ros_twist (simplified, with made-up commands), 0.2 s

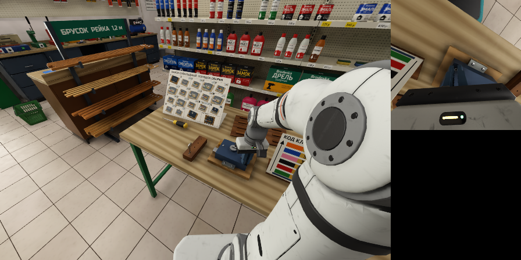R 389 -77 73, 0 0 -100, 0 100 0, 8. Base. Camera 9 148 563, 77 -2 -64, -3 -100 0

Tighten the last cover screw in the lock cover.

twist: {linear: {x: 0.000, y: 0.000, z: 0.000}, angular: {x: 0.00, y: 0.00, z: 0.01}}
gripper: {position: 0.000}
cmd_vel: {linear: {x: 0.000, y: 0.000}, angular: {z: 0.00}}
